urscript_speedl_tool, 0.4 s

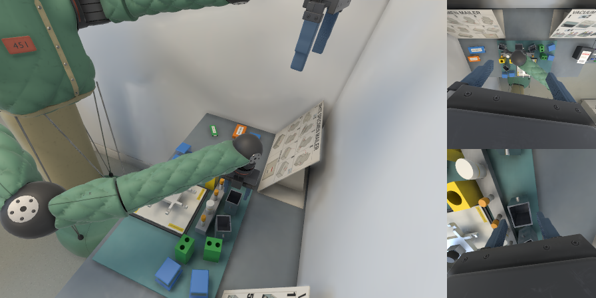R 111 624 452, -1 100 0, 93 1 -36, 62. L 173 132 412, 0 100 0, -56 0 -83, 110. Base. Camera 740, 7 68 73, 99 -11 0

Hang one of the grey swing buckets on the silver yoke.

speedl(in_tool([0.000, 0.000, 0.009, 0.00, 0.00, 0.01]), a=5) # right
rq_move(112) # right
speedl(in_tool([-0.001, 0.000, -0.001, 0.00, 0.00, 0.00]), a=5) # left
rq_move(0) # left
set_base([0.000, 0.000, 0.000])
